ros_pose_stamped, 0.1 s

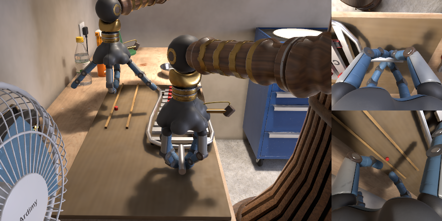R 733 -58 90, 0 0 -100, 1 100 0, 29, tips 0 -27 163, 143 0 160, 0 22 163, -146 0 157. L 498 299 43, 0 1 -100, -72 70 1, 15, tips 0 19 176, 11 8 173, -8 -16 175, -18 -6 176. Base. Camera 533 932 499, 1 -90 -44, -100 -2 0
right_pose: {position: {x: 0.7331, y: -0.0583, z: 0.0898}, orientation: {x: 0.004, y: 1.000, z: 0.000, w: 0.001}}
right_gripper: {position: 0.0294}
right_thumb: {thumb_x: 0.0000, thumb_y: -0.0273, thumb_z: 0.1632}
right_index: {index_x: 0.1428, index_y: 0.0000, index_z: 0.1604}
right_middle: {middle_x: 0.0001, middle_y: 0.0217, middle_z: 0.1634}
right_ring: {ring_x: -0.1459, ring_y: -0.0001, ring_z: 0.1573}
left_pose: {position: {x: 0.4985, y: 0.2993, z: 0.0426}, orientation: {x: -0.390, y: 0.921, z: 0.005, w: 0.002}}
left_gripper: {position: 0.0149}
left_thumb: {thumb_x: 0.0000, thumb_y: 0.0185, thumb_z: 0.1762}
left_index: {index_x: 0.0115, index_y: 0.0082, index_z: 0.1729}
left_middle: {middle_x: -0.0078, middle_y: -0.0160, middle_z: 0.1749}
left_ring: {ring_x: -0.0178, ring_y: -0.0059, ring_z: 0.1760}
base: {forward: 0.0000, left: 0.0000, turn_left: 0.000}

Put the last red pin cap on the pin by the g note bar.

right_pose: {position: {x: 0.7330, y: -0.0584, z: 0.0900}, orientation: {x: 0.004, y: 1.000, z: 0.000, w: 0.001}}
right_gripper: {position: 0.0249}
right_thumb: {thumb_x: 0.0000, thumb_y: -0.0233, thumb_z: 0.1632}
right_index: {index_x: 0.1459, index_y: 0.0000, index_z: 0.1575}
right_middle: {middle_x: 0.0001, middle_y: 0.0209, middle_z: 0.1634}
right_ring: {ring_x: -0.1465, ring_y: -0.0001, ring_z: 0.1574}
left_pose: {position: {x: 0.5054, y: 0.3158, z: 0.0467}, orientation: {x: -0.385, y: 0.923, z: 0.010, w: 0.005}}
left_gripper: {position: 0.0001}
left_thumb: {thumb_x: 0.0000, thumb_y: -0.0055, thumb_z: 0.1592}
left_index: {index_x: -0.0155, index_y: 0.0002, index_z: 0.1509}
left_middle: {middle_x: 0.0002, middle_y: 0.0170, middle_z: 0.1499}
left_ring: {ring_x: 0.0172, ring_y: 0.0001, ring_z: 0.1490}
base: {forward: 0.0000, left: 0.0001, turn_left: 0.000}
